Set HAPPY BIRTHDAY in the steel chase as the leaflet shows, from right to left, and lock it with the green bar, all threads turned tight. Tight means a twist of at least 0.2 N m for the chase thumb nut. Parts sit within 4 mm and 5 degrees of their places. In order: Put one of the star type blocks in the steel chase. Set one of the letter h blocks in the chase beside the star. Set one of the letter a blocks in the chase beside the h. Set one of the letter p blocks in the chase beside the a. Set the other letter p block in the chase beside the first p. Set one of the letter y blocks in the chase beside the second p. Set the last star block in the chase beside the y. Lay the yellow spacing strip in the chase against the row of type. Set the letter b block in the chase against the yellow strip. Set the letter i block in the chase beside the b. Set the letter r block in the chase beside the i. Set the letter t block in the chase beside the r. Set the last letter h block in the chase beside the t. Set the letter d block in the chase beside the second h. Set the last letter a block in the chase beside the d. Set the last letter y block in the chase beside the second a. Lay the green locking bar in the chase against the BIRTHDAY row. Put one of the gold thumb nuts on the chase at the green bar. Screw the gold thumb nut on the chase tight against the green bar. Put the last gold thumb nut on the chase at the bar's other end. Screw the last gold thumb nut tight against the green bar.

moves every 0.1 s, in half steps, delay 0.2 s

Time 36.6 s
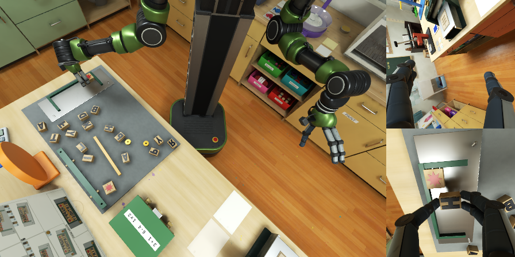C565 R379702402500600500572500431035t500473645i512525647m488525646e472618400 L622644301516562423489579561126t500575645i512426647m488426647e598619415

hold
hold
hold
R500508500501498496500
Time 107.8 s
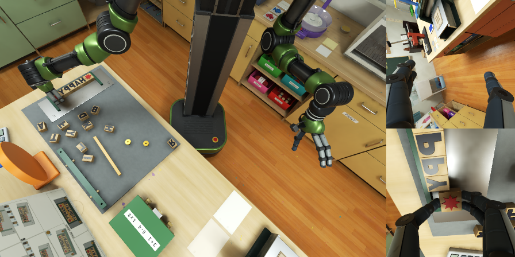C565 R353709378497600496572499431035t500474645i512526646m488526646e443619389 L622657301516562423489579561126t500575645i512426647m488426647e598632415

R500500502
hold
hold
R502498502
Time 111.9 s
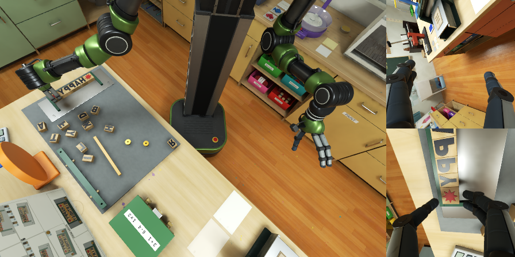C565 R350705380490599509571514431045t500469645i512530647m488531647e444619387 L621657301516562423489579561126t500575645i512426647m488426647e598632415

R583492425493452489500t500502500i500497500m500497500
R597496409490444485500t500502500i500498500m500498500
R602496400490438483500t500507499i500494499m500494499
R606498398492436487500t500501500i500499500m500499500
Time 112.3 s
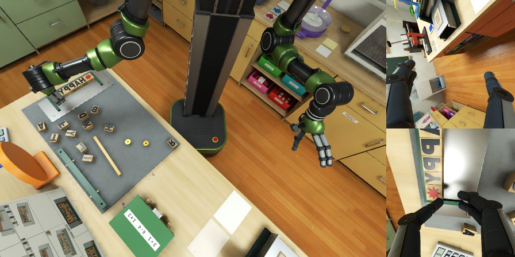C565 R357703373491599507580511441027t500478645i512521646m488522646e456625388 L622657301516562423489579561126t500575645i512426647m488426647e598632415

R610498395497436490500t500504499i500496499m500496499
R610500395498436496500t500498501i500501501m500500501
R610498395498436498500t500499501
R610498397498436498500
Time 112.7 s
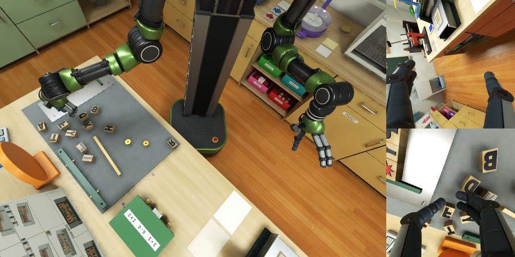C565 R375703356498600501596502474020t500482645i512518646m488519646e469629390 L622657301516562423489579561126t500575645i512426647m488426647e598632415

R610498395498436498500
R610500395500436498500
R610500395500438500500
R604498400498440500500
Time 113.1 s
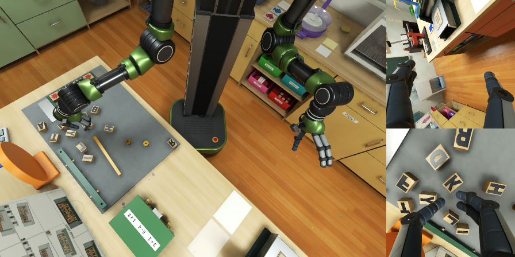C565 R394703338499600500599501512021t500481646i512518647m488518647e479631393 L622657301516562423489579561126t500575645i512426647m488426647e598632415

R597498407498444498500
R581498423498454498500
R563498440498464498500
R538498465498478498500
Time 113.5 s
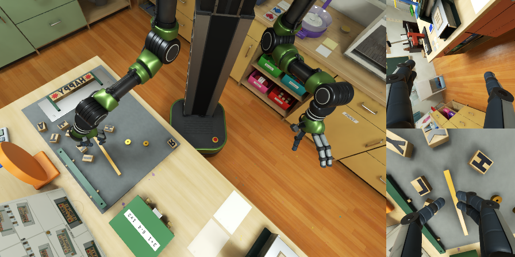C565 R414703318499600501586501551021t500481646i512518647m488518647e483632393 L622657301516562423489579561126t500575645i512426647m488426647e598632415

hold
hold
hold
hold
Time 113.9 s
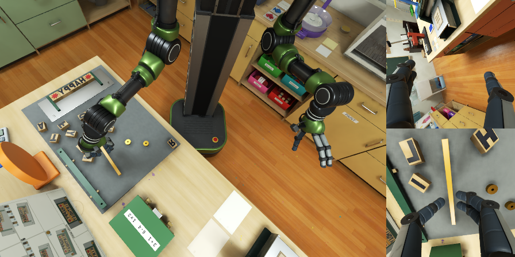C565 R423702310499600500577500564021t500481646i512518647m488518647e484632392 L622657301516562423489579561126t500575645i512426647m488426647e598632415

hold
hold
R500500500
hold
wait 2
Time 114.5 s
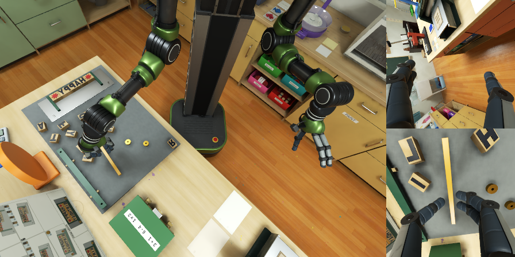C565 R423702310500600500577500564021t500481646i512518647m488518647e484632392 L622657301516562423489579561126t500575645i512426647m488426647e598632415

R498512502
R498526502
R498538502
R500540502
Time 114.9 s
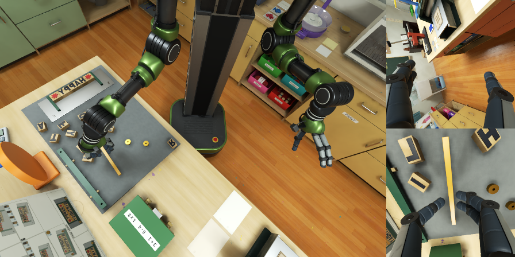C565 R422704310500600500577500564021t500481646i512518647m488518647e484631392 L622657301516562423489579561126t500575645i512426647m488426647e598632415

R502538502
R502534502
R500526500
R500518500
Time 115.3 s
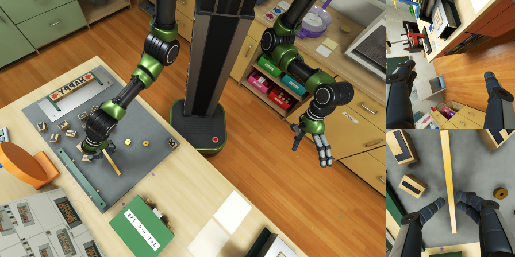C565 R422711310500600500577500564021t500481646i512518647m488518647e482631391 L622657301516562423489579561126t500575645i512426647m488426647e598632415

hold
hold
hold
hold
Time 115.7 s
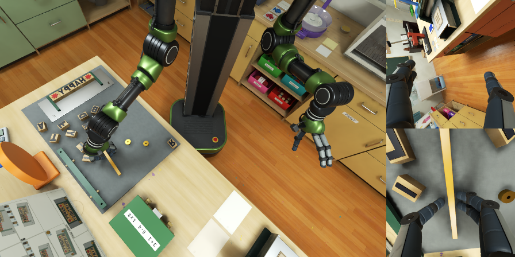C565 R422714310500600500577500564021t500481646i512518647m488518647e482631389 L622657301516562423489579561126t500575645i512426647m488426647e598632415

hold
Rt500505500i500494500m500494500
hold
R500500502t500505500
Rt500505500i500494500m500494500
Rt500505500i500494500m500494500
Rt500501499i500498499m500498499
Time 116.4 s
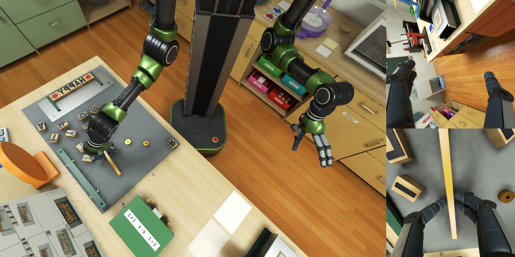C565 R422714310500600500577500564012t500485646i512514647m488514647e482631389 L622657301516562423489579561126t500575645i512426647m488426647e598632415

Rt500504498i500496498m500496498
Rt500507497i500494497m500494497
Rt500510496i500492497m500492497
Rt500509496
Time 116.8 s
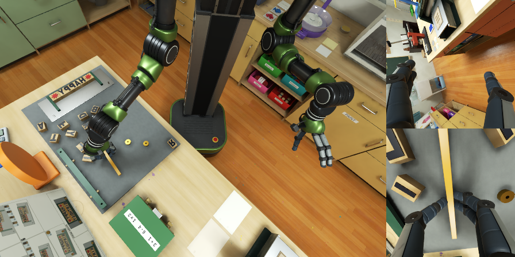C565 R423714310500600500577500564010t500486646i512513647m488513648e482631389 L622657301516562423489579561126t500575645i512426647m488426647e598632415

hold
Rt500508497
Rm500492497
hold
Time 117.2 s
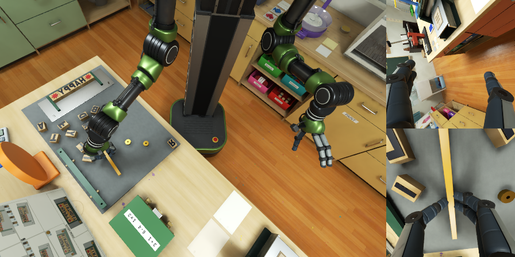C565 R422714310500600500577500564008t500488645i512513647m488513647e482631389 L622657301516562423489579561126t500575645i512426647m488426647e598632415

hold
R500492502
R500484502
R500474502
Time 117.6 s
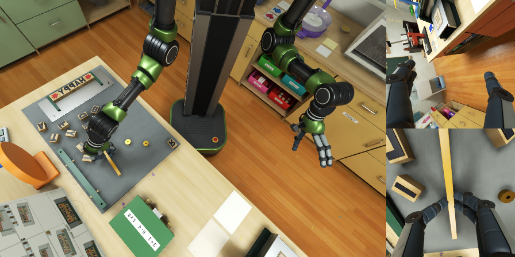C565 R422714310500600500577500564008t500487645i512513647m488513647e482631389 L622657301516562423489579561126t500575645i512426647m488426647e598632415

R500468502
R500464502
R500460502
R495458511500506500500
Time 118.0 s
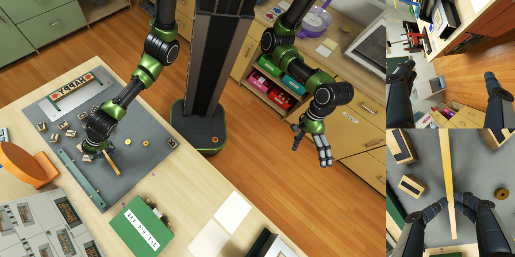C565 R422710310500600500577500564008t500487645i512513647m488513647e482631391 L622657301516562423489579561126t500575645i512426647m488426647e598632415

R487460524500512500500
R470468550500528500500
R455476576500540500500
R440486600502554500500
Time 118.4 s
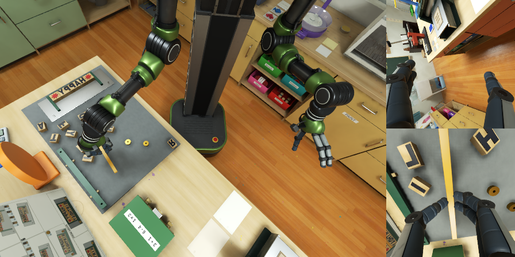C565 R421703312500600499579500561008t500487645i512513647m488513647e484632392 L622657301516562423489579561126t500575645i512426647m488426647e598632415

R434492613502560500500
R428496618502566500500
R427498622500566502500
R427500622500568502500
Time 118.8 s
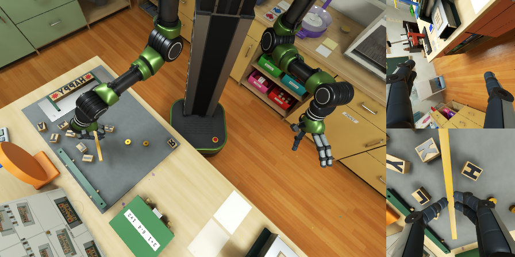C565 R411701329500600500594500533008t500487645i512513647m488513647e485632397 L622657301516562423489579561126t500575645i512426647m488426647e598632415

R427500622502568502500
R427498622502568500500
R427498622502566500500
R427498622502566500500
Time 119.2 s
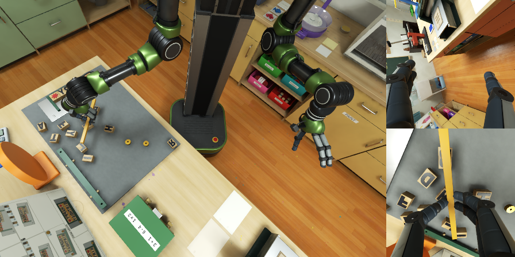C565 R399701347500600499600500498008t500487645i512513647m488513647e485632398 L622657301516562423489579561126t500575645i512426647m488426647e598632415

R427498622502566502500
R430498616502564502500
R435500609502560502500
R447506589502550502500
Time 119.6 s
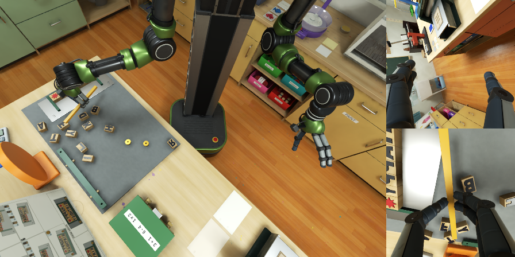C565 R385701370500600499589499455008t500487645i512513647m488513647e480632397 L622657301516562423489579561126t500575645i512426647m488426647e598632415

R460508568502538500500
R477506541502522500500
hold
R499500506
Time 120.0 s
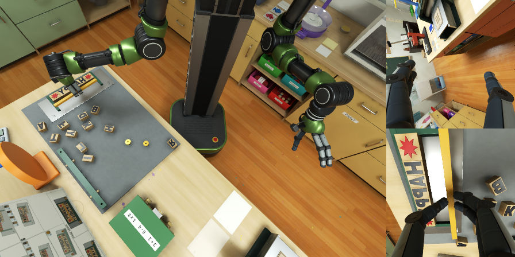C565 R376702385500600500573500432008t500487645i512513647m488513647e471630396 L622657301516562423489579561126t500575645i512426647m488426647e598632415

hold
hold
hold
hold
R502504502495500505500
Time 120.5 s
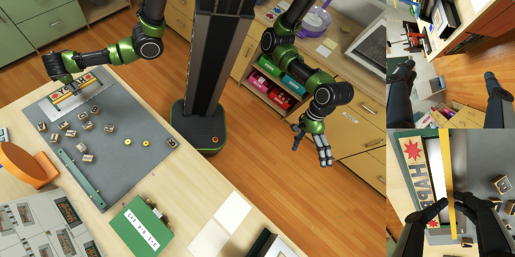C565 R375702386500600501572500430008t500487645i512513647m488513647e469630396 L622657301516562423489579561126t500575645i512426647m488426647e598632415

R502512502493500507500
R502524504491500509500
R502532504
R502530502497500504500
R500524502
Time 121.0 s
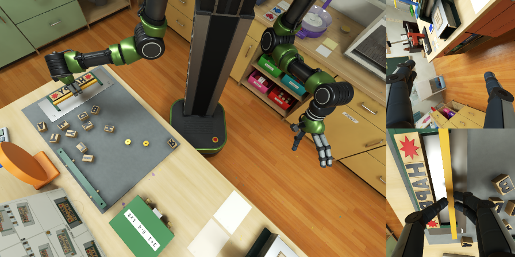C565 R375704386497600497572500430008t500487645i512513647m488513647e471630397 L622657301516562423489579561126t500575645i512426647m488426647e598632415

R500516502
R500512502
R502506504
R505502505
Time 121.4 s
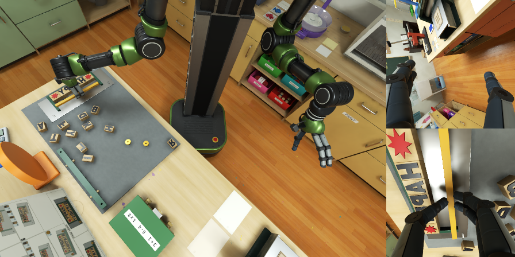C565 R375709386495600496572501430008t500487645i512513647m488513647e471630397 L622657301516562423489579561126t500575645i512426647m488426647e598632415

R507500507
R507498507
hold
hold
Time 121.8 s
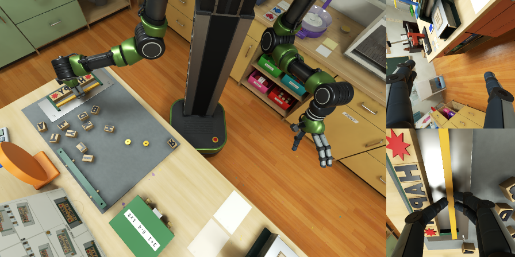C565 R376710387495600496572501430008t500487645i512513647m488513647e471630397 L622657301516562423489579561126t500575645i512426647m488426647e598632415

R502502502502500498500
R502506502503500496500
R502508500505500495500
R502508500505500493500
